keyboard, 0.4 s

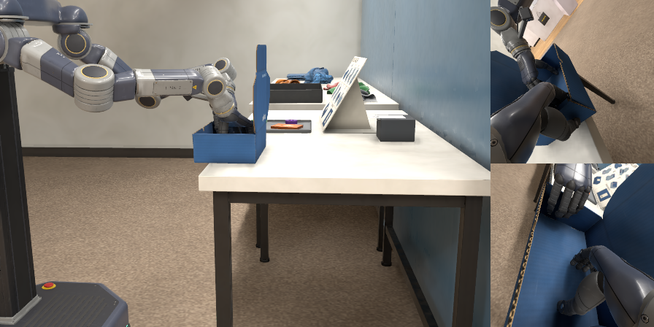R -40 294 1521, 1 100 0, 54 -1 84, 72, tips 14 2 124, 21 90 125, 4 88 125, -13 91 121, -28 91 108. L -71 277 1698, 14 99 -7, 13 5 99, 3, tips 16 -37 122, 24 -56 125, 3 -56 125, -13 -58 120, -28 -58 109. Base. Camera 1090, 0 21 98, 100 1 0

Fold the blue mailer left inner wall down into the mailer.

R> r22 x2 L> d1 f2 z4 thumb -1 29 13 index 8 -16 6 middle -1 -11 5 ring 0 -3 0 little 0 -5 1
